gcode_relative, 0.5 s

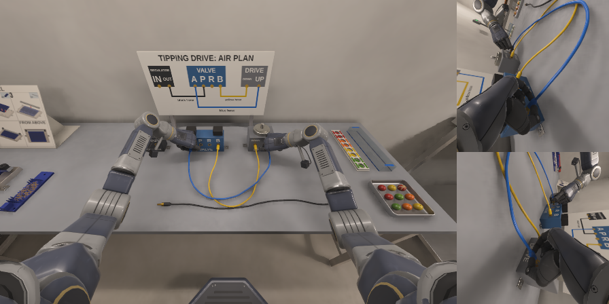R 660 -187 43, 59 3 -81, -6 100 0, 3, tips 18 34 107, 19 58 108, 6 45 63, -10 43 56, -22 42 51. L 656 175 42, 39 -3 -92, 7 100 -1, 3, tips 18 -34 106, 19 -58 107, 6 -45 63, -10 -43 56, -22 -42 51. Base. Head 0 46. Camera 115 0 588, 70 0 -72, 0 -100 0

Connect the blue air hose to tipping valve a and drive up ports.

T1 G91 G1 X1.1 Y-0.4 Z-0.1 A0.0 B0.1 C-0.1 S0.0
T1 M100 (thumb) 0.1 4.0 -2.0
T1 M100 (index) 0.6 -3.1 -1.9
T1 M100 (ring) 0.2 0.1 0.0
T2 G91 G1 X0.8 Y0.1 Z0.3 A-0.1 B-0.7 C-0.1 S0.0
T2 M100 (thumb) 0.5 -6.9 -3.2
T2 M100 (index) 1.0 5.0 -3.1
T2 M100 (ring) 0.1 0.1 -1.0
